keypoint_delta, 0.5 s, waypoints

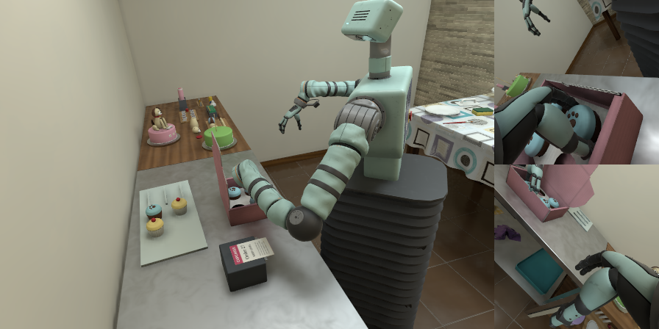R 162 561 1372, 0 100 -1, -96 0 -28, 76, tips 12 -5 105, 18 83 105, 4 83 105. L -16 672 964, 0 100 0, -20 0 -98, 65, tips 13 -1 105, 18 -78 106, 3 -78 105. Base. Camera 713, -4 47 88, 100 9 0

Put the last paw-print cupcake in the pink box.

R500500499496499499504499502t500500500i500500500m500500500 L500472500500499496499500505t500501500i500499500m500500500 B500500500
